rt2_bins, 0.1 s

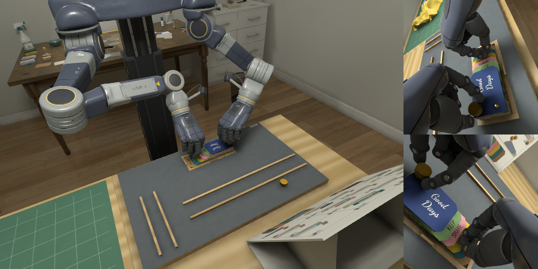R 411 3 45, 0 -10 -99, 99 14 -1, 0, tips 15 41 124, 23 48 125, 6 49 125, -10 43 58, -22 40 53. L 434 123 66, 0 -1 -100, -27 96 -1, 3, tips 0 -34 125, 30 -58 126, 7 -45 69, -10 -41 62, -22 -41 56. Base. Camera 955 -198 571, -73 31 -61, 44 90 -6

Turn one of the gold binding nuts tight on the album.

0 128 128 128 128 128 128 255 128 128 128 128 128 128 128 128 128 128 128 128 128 128 128 128 128 128 128 128 128 222 133 130 128 124 126 128 128 128 128 128 128 128 128 128 128 128 128 128
